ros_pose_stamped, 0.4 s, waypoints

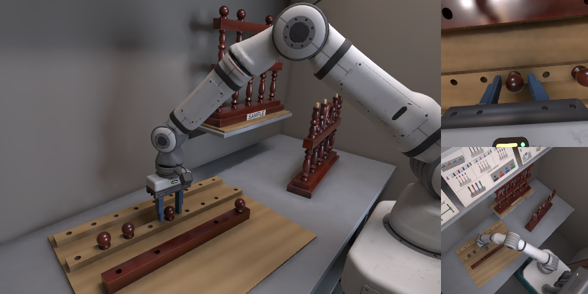R 604 265 45, 0 0 -100, 12 99 0, 47. Base. Camera 94 684 494, 59 -72 -36, -76 -65 6
pose: {position: {x: 0.6045, y: 0.2654, z: 0.0447}, orientation: {x: 0.062, y: 0.998, z: 0.001, w: 0.001}}
gripper: {position: 0.0475}
base: {forward: 0.0000, left: 0.0000, turn_left: 0.000}

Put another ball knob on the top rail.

gripper: {position: 0.0075}
